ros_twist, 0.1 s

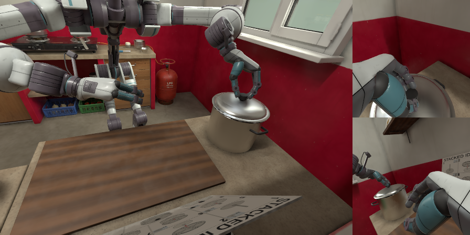R 666 -91 198, -10 84 -54, 90 31 31, 23, tips 21 36 153, 34 79 155, 9 80 155. L 821 286 218, 41 -26 -88, -53 -85 1, 22, tips 22 -39 151, 33 -83 154, 9 -82 153. Base. Camera 1163 -236 480, -68 45 -58, 50 86 8

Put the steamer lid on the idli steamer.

right_twist: {linear: {x: 0.000, y: 0.000, z: 0.000}, angular: {x: 0.00, y: 0.00, z: 0.00}}
right_gripper: {position: 0.023}
right_thumb: {thumb_x: 0.000, thumb_y: 0.000, thumb_z: 0.000}
right_index: {index_x: 0.000, index_y: 0.000, index_z: 0.000}
right_middle: {middle_x: 0.000, middle_y: 0.000, middle_z: 0.000}
left_twist: {linear: {x: 0.002, y: 0.000, z: -0.016}, angular: {x: 0.00, y: 0.00, z: 0.00}}
left_gripper: {position: 0.008}
left_thumb: {thumb_x: 0.000, thumb_y: 0.000, thumb_z: 0.000}
left_index: {index_x: 0.000, index_y: 0.000, index_z: 0.000}
left_middle: {middle_x: 0.000, middle_y: 0.000, middle_z: 0.000}
cmd_vel: {linear: {x: 0.000, y: 0.000}, angular: {z: 0.00}}
